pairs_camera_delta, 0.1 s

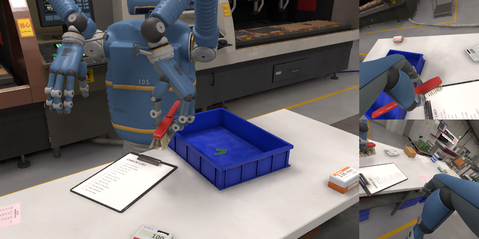R -412 -78 1419, 0 92 39, -18 38 -91, 154, tips 26 -17 196, 37 167 198, 7 168 200, -22 168 194. L -48 13 1229, -31 87 38, -92 -38 12, 32, tips 26 -46 197, 36 -103 199, 7 -103 199, -21 -101 194. Camera 676, -1 -92 -39

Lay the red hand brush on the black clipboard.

R: position x=+0 y=+0 z=+0 rotation rx=+0.0 ry=+0.0 rz=-0.2 thumb thumb_x=+0 thumb_y=+0 thumb_z=+0 | L: position x=-61 y=+17 z=-42 rotation rx=-1.6 ry=+0.3 rz=-2.0 grip=-15 thumb thumb_x=-2 thumb_y=-23 thumb_z=-7 index index_x=+0 index_y=+14 index_z=-4 middle middle_x=+1 middle_y=+9 middle_z=-4 ring ring_x=+1 ring_y=+6 ring_z=-2
